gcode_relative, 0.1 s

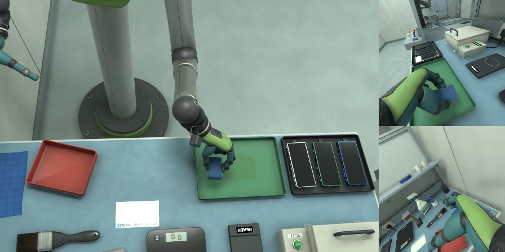R 532 -88 1163, 54 71 -45, 77 -63 -7, 96, tips 15 -12 123, 21 106 124, 4 106 125, -13 107 122, -28 104 102. L 569 441 927, 46 6 -89, 14 -99 0, 29, tips 15 -23 124, 24 -67 125, 7 -68 126, -10 -41 65, -22 -39 58. Camera 908 292 1878, -44 5 -90, -10 99 10

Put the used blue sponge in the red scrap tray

T2 G91 G1 X2.4 Y-22.2 Z2.1 A0.0 B0.0 C-3.5 S13.9
